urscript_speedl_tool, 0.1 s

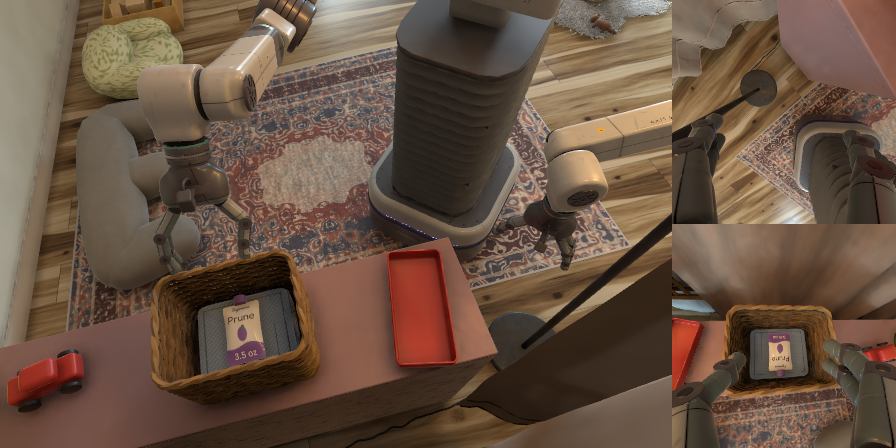R -240 554 283, -1 83 -56, -97 -15 -20, 85, tips 0 -51 145, 12 51 147, -12 51 147. L 353 826 417, 0 100 1, -85 0 53, 126, tips 0 75 145, 12 -74 147, -12 -74 147. Camera 1505, -7 86 51, 100 8 0

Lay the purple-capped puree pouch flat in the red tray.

speedl(in_tool([-0.043, -0.012, 0.073, 0.00, 0.00, 0.00]), a=5) # right
rq_move(82) # right
set_thumb([0.000, 0.000, 0.000]) # right
set_index([0.000, 0.000, 0.000]) # right
set_middle([0.000, 0.000, 0.000]) # right
speedl(in_tool([0.000, 0.000, 0.082, 0.00, 0.00, 0.00]), a=5) # left
rq_move(0) # left
set_thumb([0.000, 0.000, 0.000]) # left
set_index([0.000, 0.000, 0.000]) # left
set_middle([0.000, 0.000, 0.000]) # left
